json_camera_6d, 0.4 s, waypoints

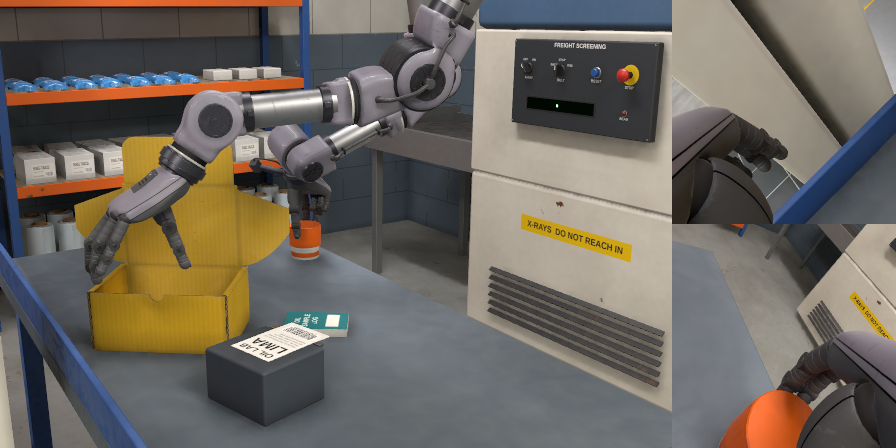R -70 8 1693, 0 97 25, 33 -24 91, 59, tips 14 10 124, 24 84 125, 5 85 125, -12 43 55, -28 40 51. L -265 56 1068, 1 97 26, 94 -9 33, 96, tips 15 12 123, 26 -105 124, 5 -106 125, -16 -106 122, -40 -102 103. Base. Camera 505, -1 -97 -26
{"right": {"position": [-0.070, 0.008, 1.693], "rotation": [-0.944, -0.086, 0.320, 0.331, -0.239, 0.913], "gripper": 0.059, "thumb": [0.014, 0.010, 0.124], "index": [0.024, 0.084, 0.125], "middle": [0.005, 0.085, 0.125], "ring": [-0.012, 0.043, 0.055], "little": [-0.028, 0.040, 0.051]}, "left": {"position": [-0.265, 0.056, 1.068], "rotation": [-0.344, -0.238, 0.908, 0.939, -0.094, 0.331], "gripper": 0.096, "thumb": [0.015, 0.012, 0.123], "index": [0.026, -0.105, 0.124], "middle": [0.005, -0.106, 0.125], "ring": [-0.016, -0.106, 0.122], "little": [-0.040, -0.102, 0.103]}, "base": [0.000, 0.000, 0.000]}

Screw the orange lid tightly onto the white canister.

{"right": {"position": [-0.065, 0.008, 1.692], "rotation": [-0.940, -0.083, 0.330, 0.340, -0.242, 0.909], "gripper": 0.045, "thumb": [0.015, 0.030, 0.121], "index": [0.023, 0.074, 0.124], "middle": [0.005, 0.074, 0.123], "ring": [-0.012, 0.044, 0.055], "little": [-0.028, 0.040, 0.051]}, "left": {"position": [-0.263, 0.057, 1.068], "rotation": [-0.344, -0.238, 0.908, 0.939, -0.095, 0.331], "gripper": 0.096, "thumb": [0.015, 0.012, 0.123], "index": [0.026, -0.105, 0.124], "middle": [0.005, -0.106, 0.125], "ring": [-0.016, -0.106, 0.122], "little": [-0.040, -0.102, 0.103]}, "base": [0.000, 0.000, 0.000]}
